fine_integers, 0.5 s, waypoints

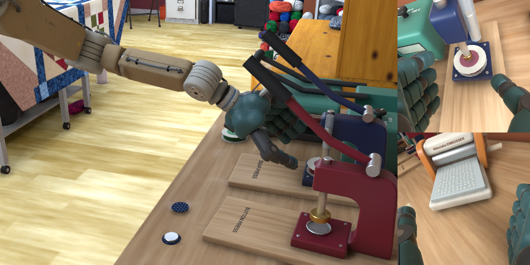R 649 -276 110, 36 84 -40, 81 -49 -31, 156, tips 0 -96 181, 43 93 184, 14 93 184, -14 93 184, -43 93 184. L 554 638 107, 74 34 -58, 20 -93 -30, 90, tips 0 59 181, 43 -56 183, 14 -56 183, -14 -56 183, -43 -56 183. Camera 817 -378 609, -41 81 -42, 89 45 0
64875,-27563,11036,-19587,-8583,-10208,15640,0,-9582,18063,4273,9285,18368,1424,9285,18368,-1424,9285,18368,-4273,9285,18368,55395,63837,10682,-25146,-801,-11845,8958,0,5944,18050,4273,-5594,18338,1424,-5594,18338,-1424,-5594,18338,-4273,-5594,18338

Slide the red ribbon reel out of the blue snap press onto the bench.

64904,-27525,11020,-19578,-8581,-10222,15640,0,-9581,18064,4273,9284,18368,1424,9284,18368,-1425,9284,18368,-4273,9284,18368,61941,65347,8282,-25432,-1041,-12325,9173,0,5942,18054,4273,-5723,18338,1424,-5723,18338,-1424,-5723,18338,-4273,-5723,18338
